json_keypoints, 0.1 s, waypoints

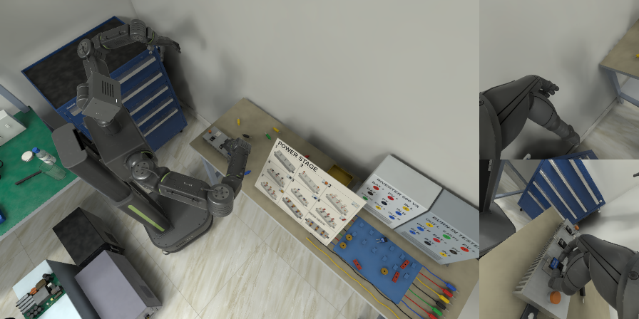R 444 -184 53, 12 2 -99, -19 98 0, 8, tips 15 24 90, 15 53 92, 5 37 54, -8 35 48, -18 34 44. L 448 330 312, 0 0 -100, -100 0 0, 81, tips 13 10 103, 18 -89 104, 3 -90 105, -11 -90 102, -24 -88 86. Base. Camera 172 -795 1211, 22 42 -88, 82 -56 -7
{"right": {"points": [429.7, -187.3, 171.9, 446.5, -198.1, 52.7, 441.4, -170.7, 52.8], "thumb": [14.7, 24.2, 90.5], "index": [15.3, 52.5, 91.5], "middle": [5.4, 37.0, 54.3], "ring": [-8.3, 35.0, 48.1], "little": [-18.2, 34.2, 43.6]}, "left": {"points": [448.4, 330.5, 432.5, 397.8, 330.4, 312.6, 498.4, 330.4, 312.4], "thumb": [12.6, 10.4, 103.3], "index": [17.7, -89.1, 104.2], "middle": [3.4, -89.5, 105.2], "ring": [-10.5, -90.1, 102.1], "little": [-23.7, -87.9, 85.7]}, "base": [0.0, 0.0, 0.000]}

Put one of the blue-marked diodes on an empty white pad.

{"right": {"points": [429.3, -187.9, 170.0, 445.9, -195.0, 50.9, 442.4, -175.3, 50.9], "thumb": [15.0, 27.5, 89.0], "index": [15.8, 48.8, 90.0], "middle": [5.4, 37.1, 54.3], "ring": [-8.3, 35.1, 47.9], "little": [-17.6, 33.3, 44.4]}, "left": {"points": [448.0, 330.1, 432.7, 397.6, 330.0, 312.8, 498.2, 330.0, 312.7]}, "base": [-0.2, 0.2, 0.000]}
